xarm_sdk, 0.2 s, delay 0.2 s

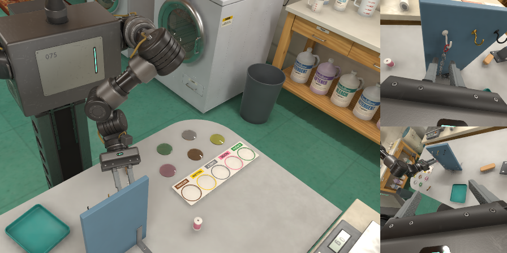R 342 -429 436, 47 68 -56, 61 -71 -36, 110. L 540 -41 212, 81 -24 -53, -28 -96 0, 25. Camera 1087 -348 1033, -54 51 -66, 61 79 11
right.set_servo_cartesian([342.3, -428.8, 436.0, -147.5, -48.2, 15.1])
right.set_gripper_position(850)
left.set_servo_cartesian([540.3, -41.1, 211.7, -179.8, -58.0, -16.6])
left.set_gripper_position(196)

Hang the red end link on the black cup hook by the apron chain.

right.set_servo_cartesian([342.4, -428.7, 436.0, -147.6, -48.2, 15.1])
left.set_servo_cartesian([550.9, -40.8, 208.2, -180.0, -57.8, -16.7])
